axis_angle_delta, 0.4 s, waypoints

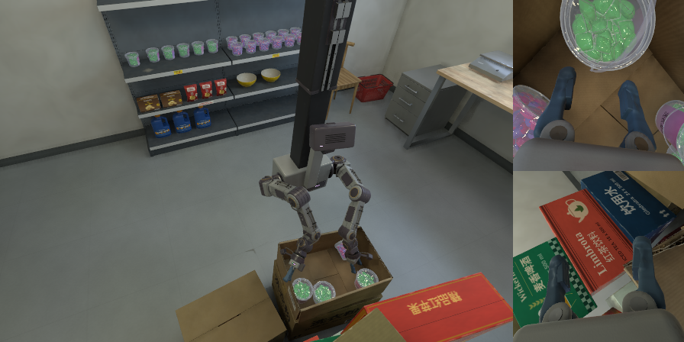R 476 -307 663, 49 -72 -50, -28 42 -87, 72. L 512 108 522, 42 20 -88, 42 -91 -1, 49. Base. Camera 906 -642 1944, -64 26 -72, 37 93 0

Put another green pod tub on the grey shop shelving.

right position: 0.0 0.0 0.0; rotation: 0.51 0.18 -0.84 0.2
left position: 2.5 0.7 -0.1; rotation: -0.04 -0.09 1.00 6.0; gripper: 4.4
